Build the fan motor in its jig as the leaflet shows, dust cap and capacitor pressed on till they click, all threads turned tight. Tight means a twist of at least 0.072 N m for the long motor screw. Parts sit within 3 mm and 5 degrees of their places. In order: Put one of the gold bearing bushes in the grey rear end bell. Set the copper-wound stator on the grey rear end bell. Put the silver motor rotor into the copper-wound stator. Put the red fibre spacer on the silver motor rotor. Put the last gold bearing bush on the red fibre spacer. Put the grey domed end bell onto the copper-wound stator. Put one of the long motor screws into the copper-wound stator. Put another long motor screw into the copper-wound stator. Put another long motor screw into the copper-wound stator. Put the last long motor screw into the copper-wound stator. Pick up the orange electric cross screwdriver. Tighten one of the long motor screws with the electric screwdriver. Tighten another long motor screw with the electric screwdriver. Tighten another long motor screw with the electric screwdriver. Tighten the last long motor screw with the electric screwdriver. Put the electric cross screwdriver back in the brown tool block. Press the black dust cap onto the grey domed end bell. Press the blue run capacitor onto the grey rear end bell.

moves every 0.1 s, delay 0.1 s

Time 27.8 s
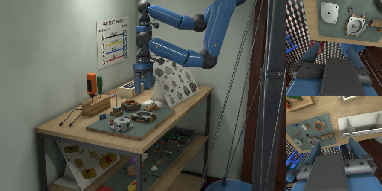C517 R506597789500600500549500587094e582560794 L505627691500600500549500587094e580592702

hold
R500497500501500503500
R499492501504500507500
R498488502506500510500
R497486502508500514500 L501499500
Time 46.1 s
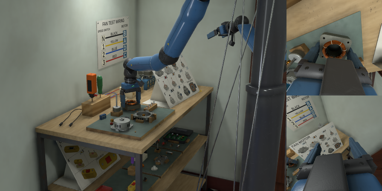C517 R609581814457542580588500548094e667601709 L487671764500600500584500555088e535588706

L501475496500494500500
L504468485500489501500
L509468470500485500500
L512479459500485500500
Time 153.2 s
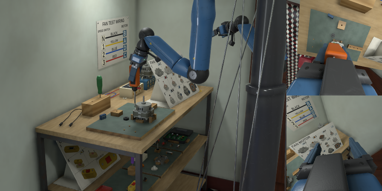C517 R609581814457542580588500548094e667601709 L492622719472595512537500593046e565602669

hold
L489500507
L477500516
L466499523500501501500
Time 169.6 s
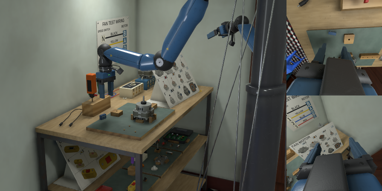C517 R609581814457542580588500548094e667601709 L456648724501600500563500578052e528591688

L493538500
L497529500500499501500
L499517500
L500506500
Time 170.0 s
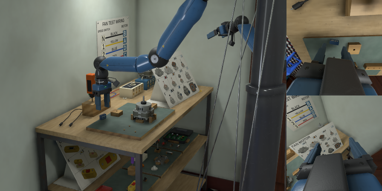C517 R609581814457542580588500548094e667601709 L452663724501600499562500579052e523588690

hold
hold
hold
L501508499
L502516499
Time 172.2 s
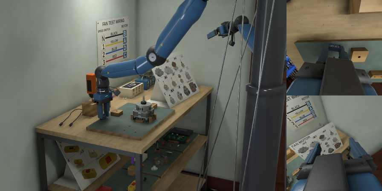C517 R609581814457542580588500548094e667601709 L453674724500600500562500579036e520586691

hold
L500490500500497500500
L501480500500493500500
L503476500500488500500
L504476501500484500500
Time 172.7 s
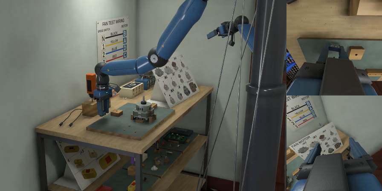C517 R609581814457542580588500548094e667601709 L453668724500600500555500583036e522587690

L507478504500483500500
L511482507500482499500
L515487509500482499500
L518492511500482500500
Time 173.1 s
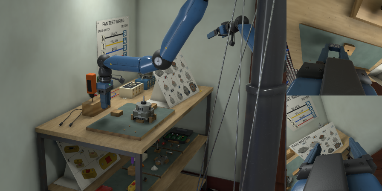C517 R609581814457542580588500548094e667601709 L457659726500600500531500595036e527590689

L522495513500482500500
L525498515500483499500
L526500516500483500500
L526500515500482500500
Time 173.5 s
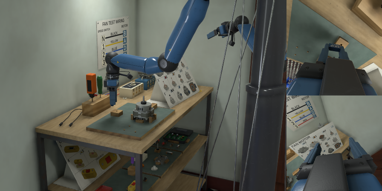C517 R609581814457542580588500548094e667601709 L467657732500600500504500600036e533593689

L526500515500482500500
L525500516500482500500
L526500516500482499500
L526500516500483499500
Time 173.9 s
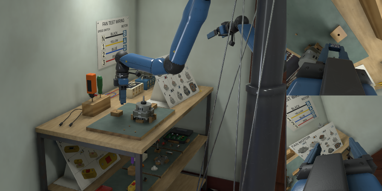C517 R609581814457542580588500548094e667601709 L479657739500600500476500597036e540596689

L528500515500483500500
L529500514501482500500
L529500510501482500500
L527499506500482500500
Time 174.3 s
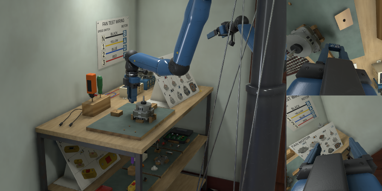C517 R609581814457542580588500548094e667601709 L491657745500600500451500587036e546597688

L524499501500482499500
L521500496500483499500
L522501489500483500500
L522501485500482500500
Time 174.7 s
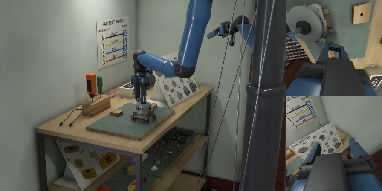C517 R609581814457542580588500548094e667601709 L502657745500600500429500570036e552599685

L522504483500482500500
L519506483500483500500
L513507488500487500500
L508507493500491500500
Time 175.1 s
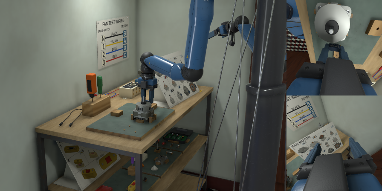C517 R609581814457542580588500548094e667601709 L511659738500600500413500549036e560601676

L503504497500495500500
hold
hold
hold
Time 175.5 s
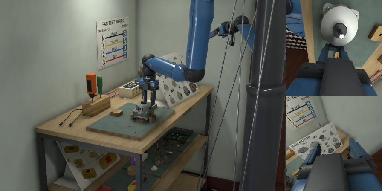C517 R609581814457542580588500548094e667601709 L512661737500600500410500543036e562601674

hold
L501503500497500500500
L501506501493500500500
L500508501492501501500
L500508501492501501500
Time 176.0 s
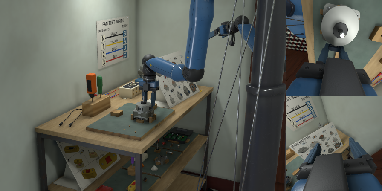C517 R609581814457542580588500548094e667601709 L512662737500600495410502543036e561601676

L500507500493500501500
L500505500494500501500
L501505500496500500500
L500505500
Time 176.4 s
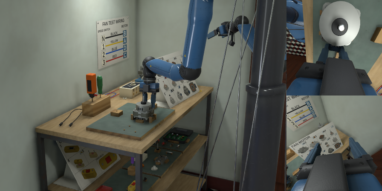C517 R609581814457542580588500548094e667601709 L512665737498599484410506544036e558601680

L499504501
L499501502501500500500
L499500502505500500500
L499501501509500500500
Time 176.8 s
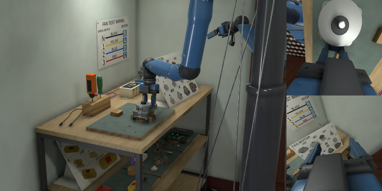C517 R609581814457542580588500548094e667601709 L512667737499598482410506543036e557600681

L499502500511500499500
L499502500510500499500
L499502500507500500500
L499503500504500500500
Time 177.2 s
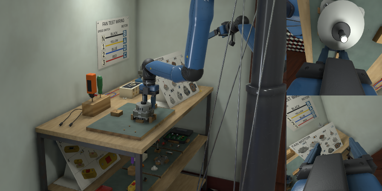C517 R609581814457542580588500548094e667601709 L512667737500600496410502544036e561601676

hold
hold
hold
L500505500
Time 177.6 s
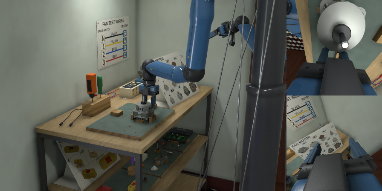C517 R609581814457542580588500548094e667601709 L512667737500600500410500544036e561601675

L500508500
hold
hold
L500500500
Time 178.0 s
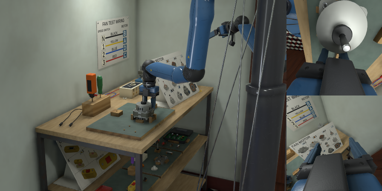C517 R609581814457542580588500548094e667601709 L512669737500600500410500544036e561601675

L500498500
L500497500
hold
hold
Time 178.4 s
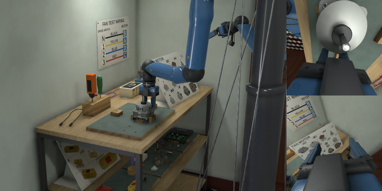C517 R609581814457542580588500548094e667601709 L512669737500600500410500544036e562601674

L501499500
hold
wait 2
L500500500
hold
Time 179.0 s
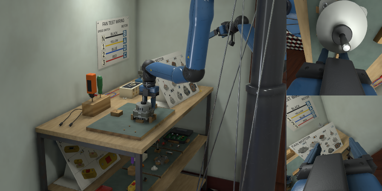C517 R609581814457542580588500548094e667601709 L512669737500600500410500544036e562601674

hold
hold
L500499500500500500511
hold
hold
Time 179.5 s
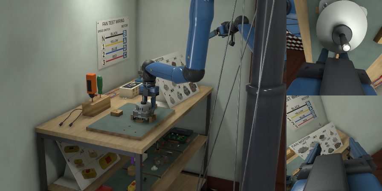C517 R609581814457542580588500548094e667601709 L512669737500600500410500544036e562601674

hold
hold
hold
hold
L500492500
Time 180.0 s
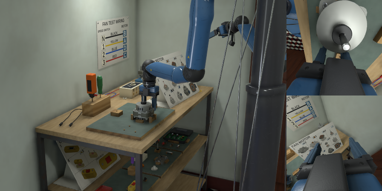C517 R609581814457542580588500548094e667601709 L512668737500600500410500544047e562601674

L500479500
L503468505
L506461512500500500540
L509459520500500500540
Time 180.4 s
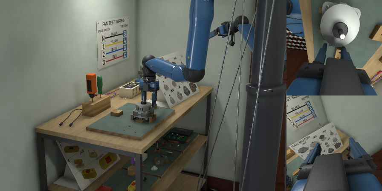C517 R609581814457542580588500548094e667601709 L513660738500600500410500544047e562601674

L512462526500500500540
L512470524500500500540
L509479518
L505487511
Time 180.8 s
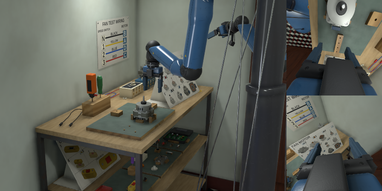C517 R609581814457542580588500548094e667601709 L517644747499600500410499544083e559601680

hold
L500499500500500499500
hold
hold
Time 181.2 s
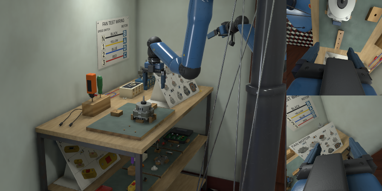C517 R609581814457542580588500548094e667601709 L519640750500600500410500544094e558600683

hold
hold
hold
hold
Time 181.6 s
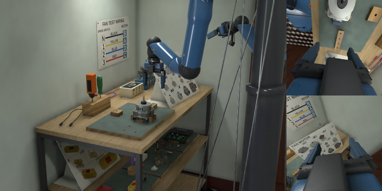C517 R609581814457542580588500548094e667601709 L519640750500600500410500544094e558600683

hold
hold
hold
hold
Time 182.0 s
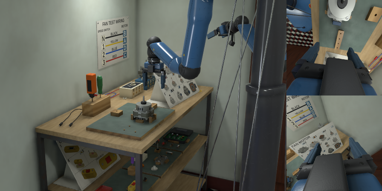C517 R609581814457542580588500548094e667601709 L519640750500600500410500544094e558600683

done
